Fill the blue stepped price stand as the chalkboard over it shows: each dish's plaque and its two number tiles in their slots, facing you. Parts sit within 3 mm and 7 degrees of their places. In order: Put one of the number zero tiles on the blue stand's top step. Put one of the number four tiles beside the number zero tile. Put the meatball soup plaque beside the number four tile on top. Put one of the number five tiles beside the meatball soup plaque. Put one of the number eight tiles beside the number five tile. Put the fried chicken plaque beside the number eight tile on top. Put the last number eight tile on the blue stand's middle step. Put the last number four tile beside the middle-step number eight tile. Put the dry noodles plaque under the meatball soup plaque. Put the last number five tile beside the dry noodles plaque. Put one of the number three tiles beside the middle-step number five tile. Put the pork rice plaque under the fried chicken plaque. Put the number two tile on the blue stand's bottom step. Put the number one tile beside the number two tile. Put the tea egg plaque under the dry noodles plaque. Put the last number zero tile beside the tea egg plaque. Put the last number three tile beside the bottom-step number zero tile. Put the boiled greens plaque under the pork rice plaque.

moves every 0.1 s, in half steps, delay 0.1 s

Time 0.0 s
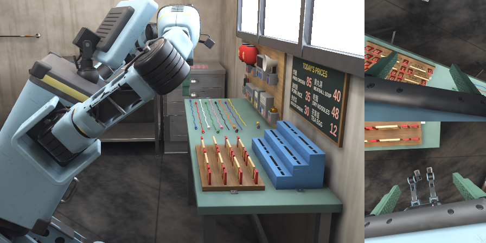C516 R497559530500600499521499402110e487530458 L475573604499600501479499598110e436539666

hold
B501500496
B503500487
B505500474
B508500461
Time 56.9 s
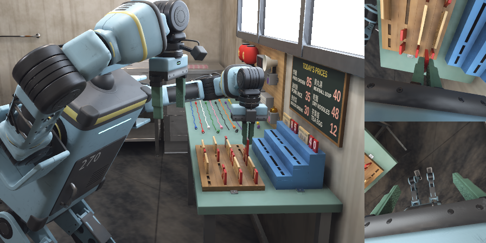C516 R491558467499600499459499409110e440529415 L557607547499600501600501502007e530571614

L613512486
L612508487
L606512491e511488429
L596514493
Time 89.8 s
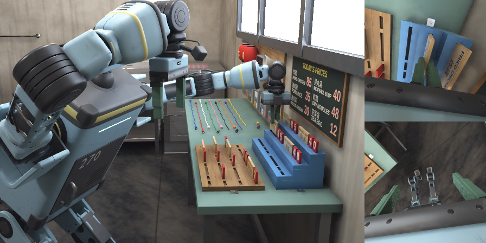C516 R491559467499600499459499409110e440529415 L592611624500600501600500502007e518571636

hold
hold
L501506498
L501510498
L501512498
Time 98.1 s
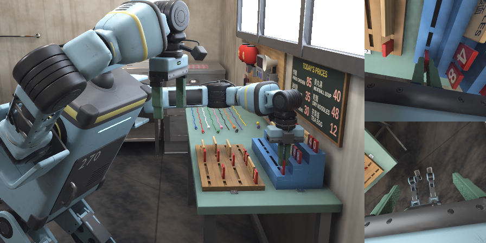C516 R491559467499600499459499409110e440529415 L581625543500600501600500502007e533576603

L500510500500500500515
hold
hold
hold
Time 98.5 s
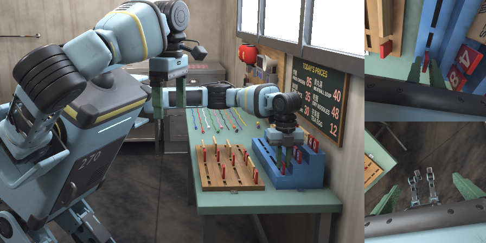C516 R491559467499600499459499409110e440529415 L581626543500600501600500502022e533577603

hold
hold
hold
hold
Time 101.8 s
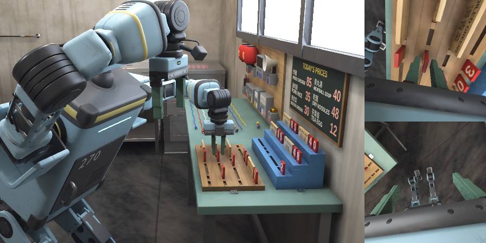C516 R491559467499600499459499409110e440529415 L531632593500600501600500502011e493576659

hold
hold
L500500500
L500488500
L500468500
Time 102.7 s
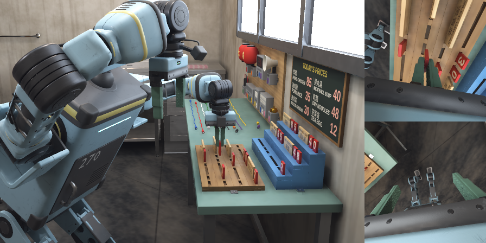C516 R491559467499600499459499409110e440529415 L535618590500600501600500502007e499575654

L572464429
L578482425
L579496424
L581504424
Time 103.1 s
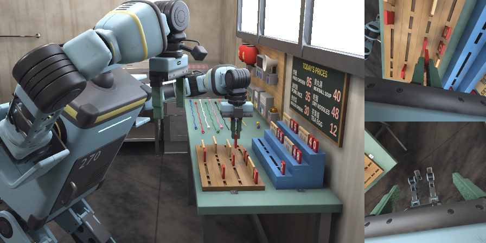C516 R491559467499600499459499409110e440529415 L550611575499600501600501502007e516573638

L584512424e557498415
L586516427e552498412
L585524438e543500416
L582534454e533508427
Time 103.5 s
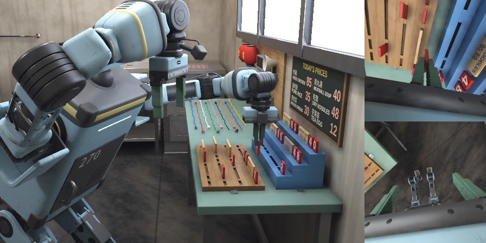C516 R491559467499600499459499409110e440529415 L568614558499600501600501502007e528573619

L569534470e522506444
L544532489e512510468
L523520498
L508510502
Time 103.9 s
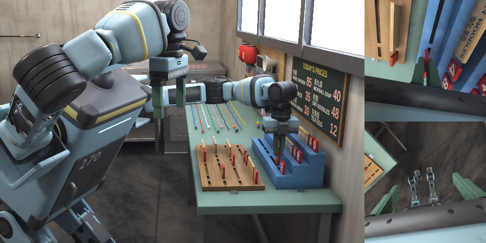C516 R491559467499600499459499409110e440529415 L580620553499600501600501502007e531574610

hold
hold
L502504501
L502508501
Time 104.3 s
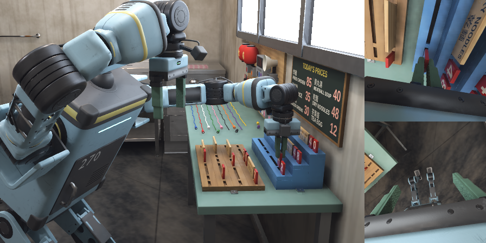C516 R491559467499600499459499409110e440529415 L581621553500600501600500502007e531575611

L500512500
L500512500
L500510500
L500510500
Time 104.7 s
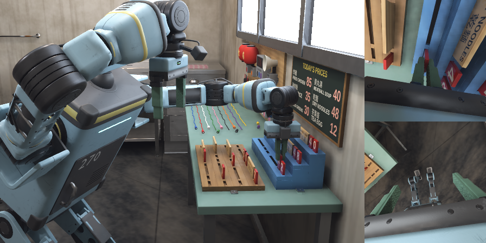C516 R491559467499600499459499409110e440529415 L581623553500600501600500502007e531576611

L500514500
L500512500
L500510500500500500515
L500506500
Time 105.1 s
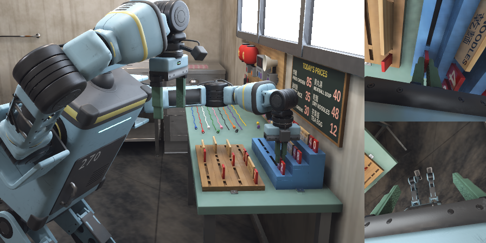C516 R491559467499600499459499409110e440529415 L581626553500600501600500502007e531576611

hold
hold
L500500500
hold
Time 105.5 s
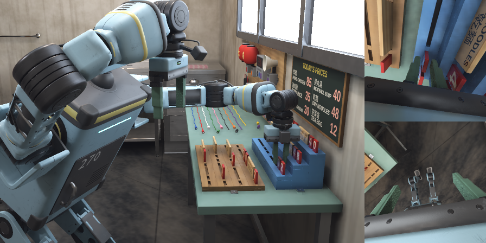C516 R491559467499600499459499409110e440529415 L581626553500600501600500502022e531577611

hold
hold
L500482500
L496464503
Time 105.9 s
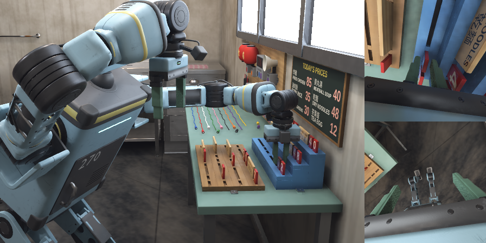C516 R491559467499600499459499409110e440529415 L581625553500600501600500502022e531576611

L480454517
L461456536
L443464554
L432476564e459492585
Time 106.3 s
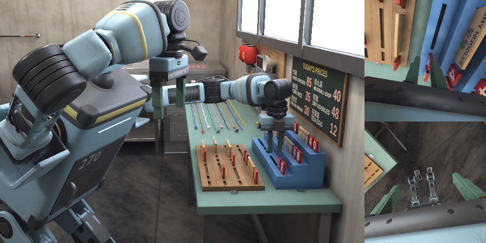C516 R491559467499600499459499409110e440529415 L573616560500600501600500502022e527574620

L426484570e455494585
L424488571e449496582
L421492572e440502582
L424490571
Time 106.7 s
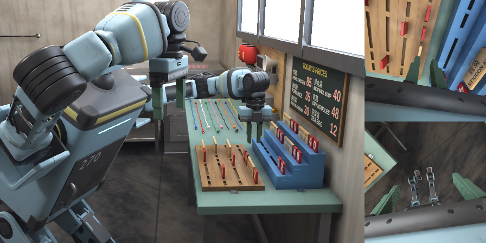C516 R491558467499600499459499409110e440529415 L557613575501600501600499502022e516573638

L423496573
L423498573
L424498571
L424506571
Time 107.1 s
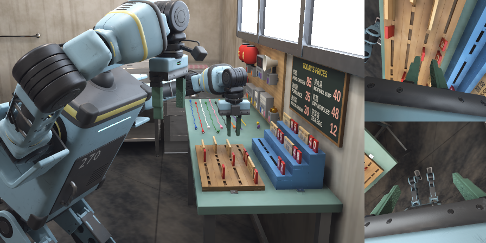C516 R491559467499600499459499409110e440529415 L541612591501600501600499502022e500574654

L426514570
L426522570
L431536566e397508544
L439552559e400512534
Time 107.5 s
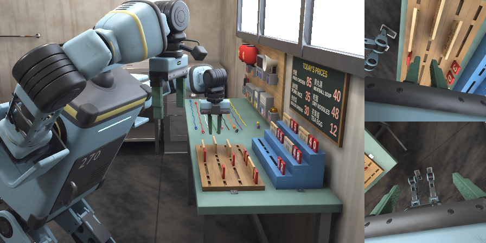C516 R491559467499600499459499409110e440529415 L525617606500600501600500502022e478574665

L457564541
L474570525
L487556512
L496536503
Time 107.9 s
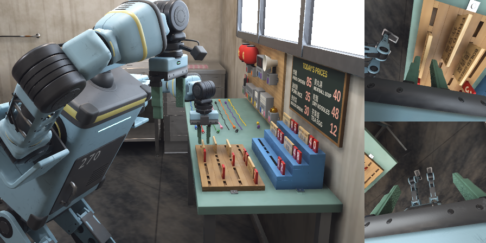C516 R491559467499600499459499409110e440529415 L518630612500600501600500502022e466575668

L500516500
hold
L502500501
hold
L500500500500500500478
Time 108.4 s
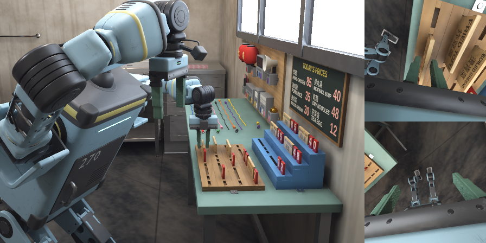C516 R491559467499600499459499409110e440529415 L518632612500600501600500502022e466574668

hold
L500500500
hold
L500496500
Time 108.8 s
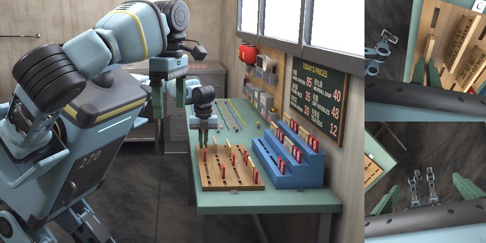C516 R491559467499600499459499409110e440529415 L518632612500600501600500502007e466574668

L500480500
L504456497
L514428489e524506497
L528412481e554508487
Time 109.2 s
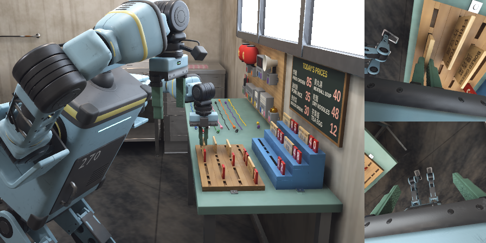C516 R491559467499600499459499409110e440529415 L519626612500600501600500502007e468575668

L551422465
L574444452
L587470443
L593490442
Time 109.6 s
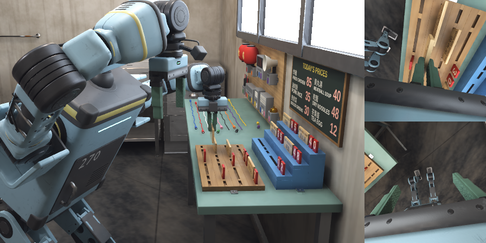C516 R491559467499600499459499409110e440529415 L531611604500600501600500502007e488574661

L593504440
L593512442
L593518442
L593520442e571496435
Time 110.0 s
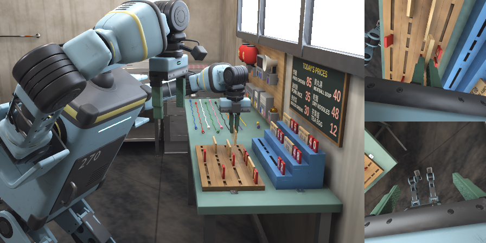C516 R491559467499600499459499409110e440529415 L549611592499600501600501502007e503574651

L593522442
L592522443
L586524445
L575524453
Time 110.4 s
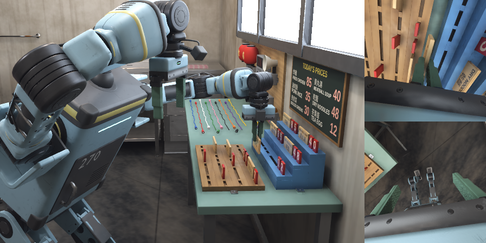C516 R491559467499600499459499409110e440529415 L571617578499600501600501502007e521575631

L554522469
L530518486
L512512495
hold
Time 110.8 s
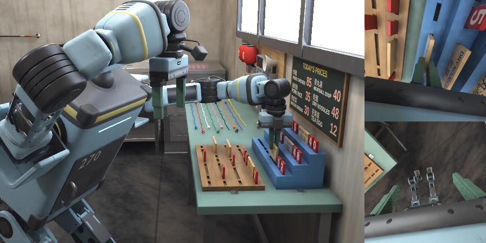C516 R491559467499600499459499409110e440529415 L580621572499600501600501502007e525576624

hold
hold
L502502501
L501506503
L499510502
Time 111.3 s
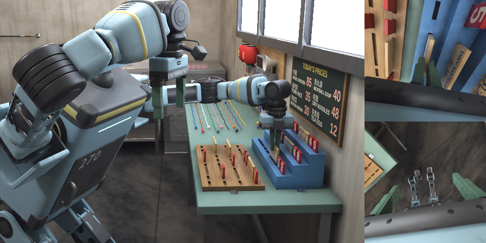C516 R491559467499600499459499409110e440529415 L581621572500600501600500502007e525576624

L500510500
L500510500
L500512500
L500512500
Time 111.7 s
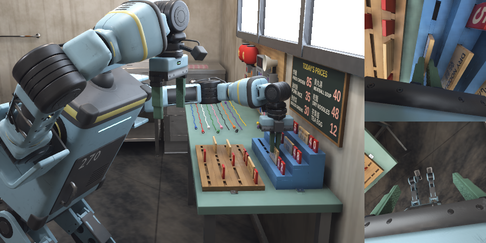C516 R491559467499600499459499409110e440529415 L581624572500600501600500502007e525577624

L500512500
L500510500500500500515
L500506500
hold
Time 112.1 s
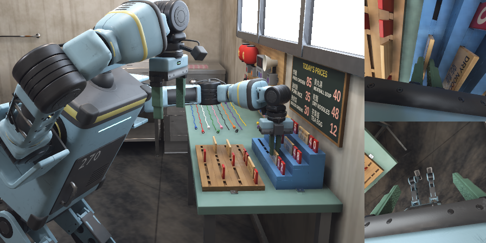C516 R491559467499600499459499409110e440529415 L581626572500600501600500502022e525578624

hold
hold
hold
hold
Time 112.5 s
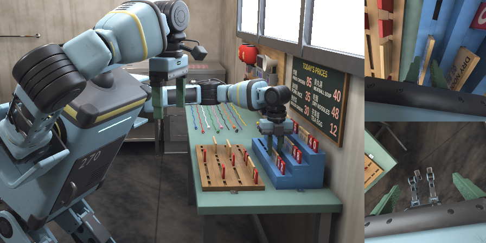C516 R491559467499600499459499409110e440529415 L581626572500600501600500502022e525578624

L500486500
L497468501
L483454507e494480512
L465454516e482480531
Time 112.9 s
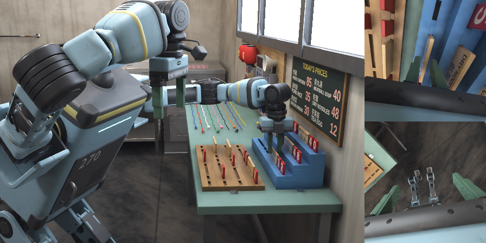C516 R491559467499600499459499409110e440529415 L580622572500600501600500502022e525576626

L442474526e470490550
L425500534e459500562
L422528534
L431546530
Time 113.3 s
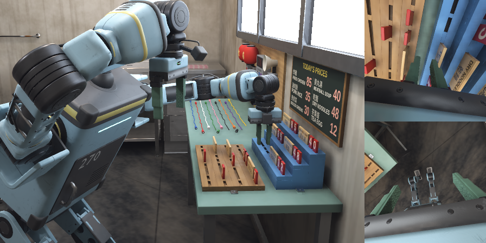C516 R491558467499600499459499409110e440529415 L567618578501600501600499502022e517575638

L452558520
L475560510
L491548504
L499532502
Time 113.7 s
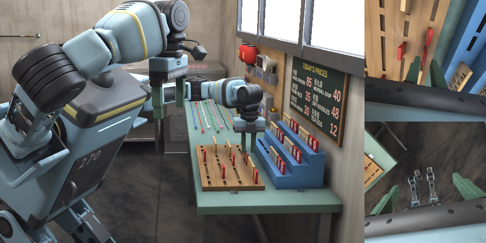C516 R491559467499600499459499409110e440529415 L558630582500600501600500502022e512578643

L500514500
hold
hold
hold
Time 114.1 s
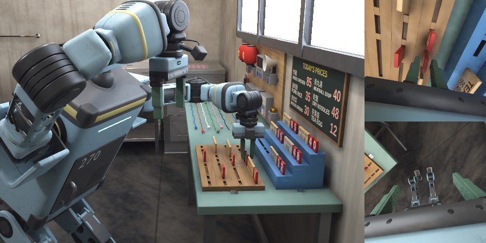C516 R491559467499600499459499409110e440529415 L558633582500600501600500502022e512579643

L500500500500500500478
hold
hold
hold
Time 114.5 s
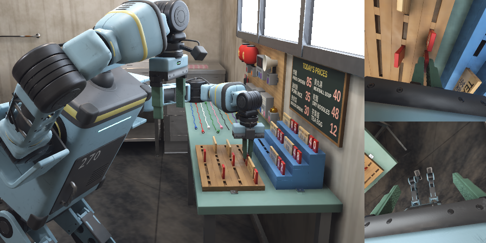C516 R491559467499600499459499409110e440529415 L558633582500600501600500502007e512579643

L500488500
L500468500
L505442503
L516416508
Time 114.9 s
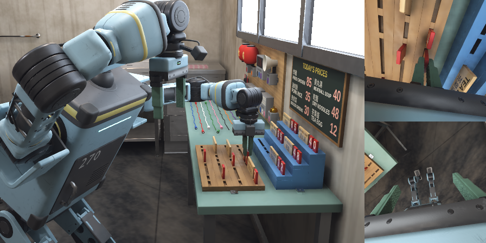C516 R491559467499600499459499409110e440529415 L558626582500600501600500502007e512577643

L538422522
L565456540e514482485
L582492551
L581518548
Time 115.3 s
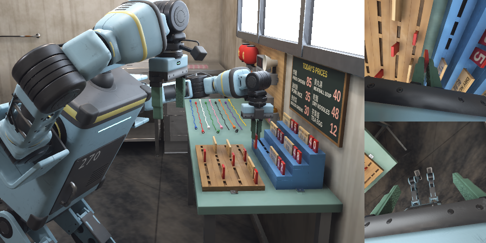C516 R491559467499600499459499409110e440529415 L568615588499600501600501502007e514574641

L563530539
L537530523
L517520511
L505510503
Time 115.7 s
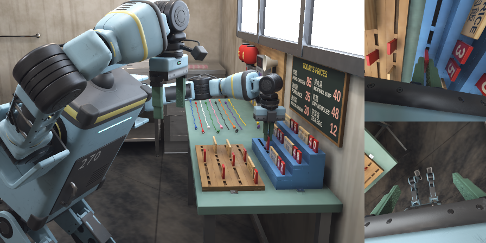C516 R491559467499600499459499409110e440529415 L580621595500600501600500502007e517576637

hold
hold
hold
L499504502
L499510502
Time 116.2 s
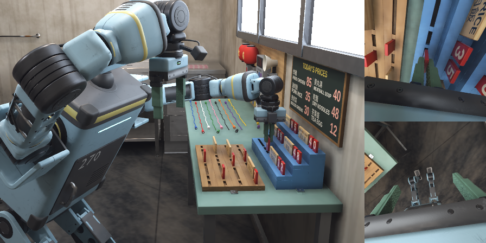C516 R491559467499600499459499409110e440529415 L580621595500600501600500502007e517576638

L502512501
L502512501
L500512500
L500514500
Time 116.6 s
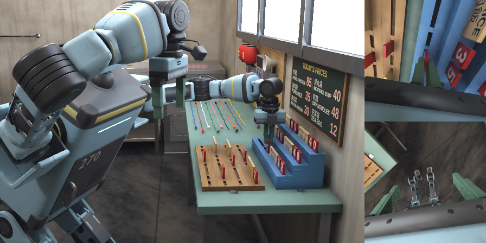C516 R491559467499600499459499409110e440529415 L580624595500600501600500502007e517577638

L500512500
L500510500500500500515
L500508500
hold
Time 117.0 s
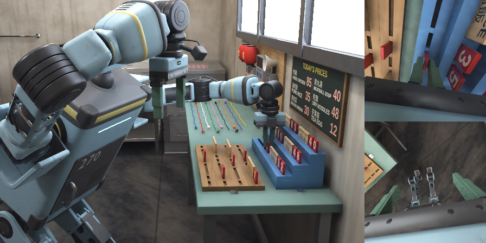C516 R491559467499600499459499409110e440529415 L580626595500600501600500502022e517578638

hold
hold
hold
L500484500
L497466501
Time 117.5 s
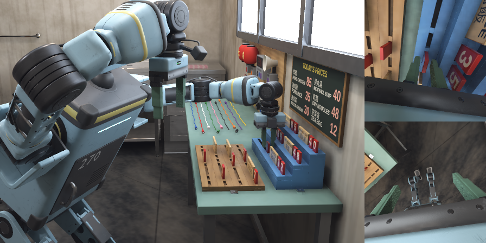C516 R491559467499600499459499409110e440529415 L580626595500600501600500502022e517577638

L481450497
L460446495
L434464493
L417492491e464492540
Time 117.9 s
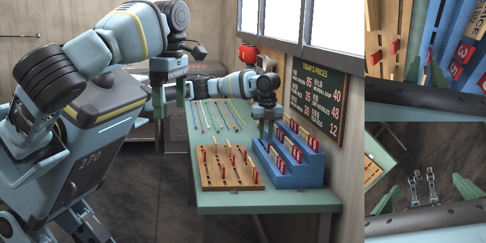C516 R491559467499600499459499409110e440529415 L574616595500600501600500502022e513575642

L421528491
L437556492
L459572497
L482568500
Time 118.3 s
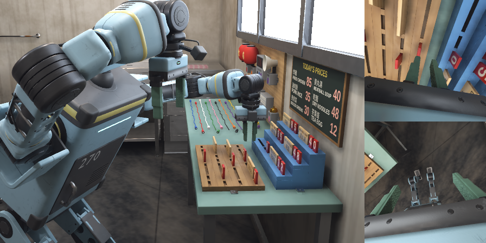C516 R491559467499600499459499409110e440529415 L560621593500600501600500502022e507576648

L494550499
L498530499
L500514500
hold
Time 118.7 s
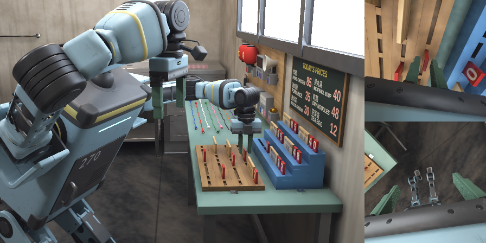C516 R491559467499600499459499409110e440529415 L557632593500600501600500502022e505578649

hold
hold
L500500500500500500478
hold
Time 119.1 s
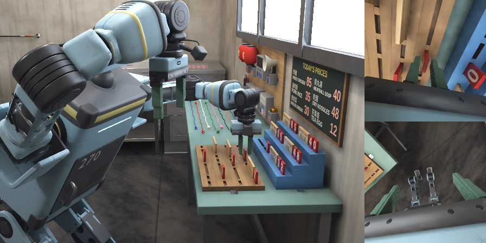C516 R491559467499600499459499409110e440529415 L557633593500600501600500502013e505578649

hold
hold
L500488500
L500470500
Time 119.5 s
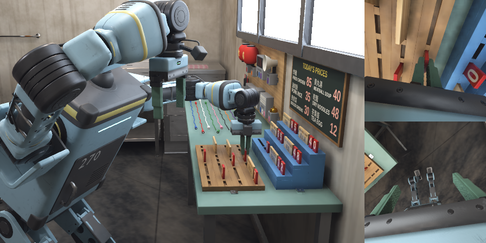C516 R491559467499600499459499409110e440529415 L557632593500600501600500502007e505578649

L505446503
L514422512
L533430528
L557466547
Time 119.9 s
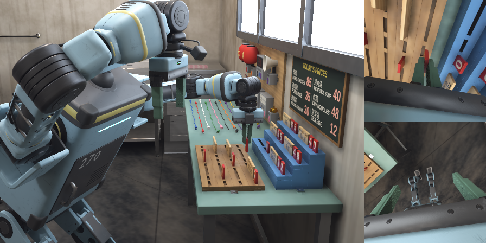C516 R491559467499600499459499409110e440529415 L560619595500600501600500502007e506576649

L573502551e516496486
L578518540e526496475
L569520524
L548516511
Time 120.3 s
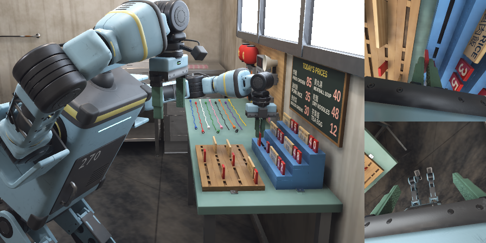C516 R491559467499600499459499409110e440529415 L576620604499600501600501502007e512575644

L527510505
hold
hold
hold
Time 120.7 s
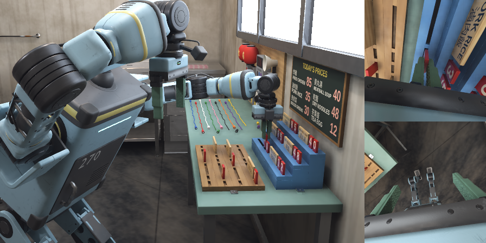C516 R491559467499600499459499409110e440529415 L580621605500600501600500502007e513576642

L501502498
L501508498
L500512500
L500512500
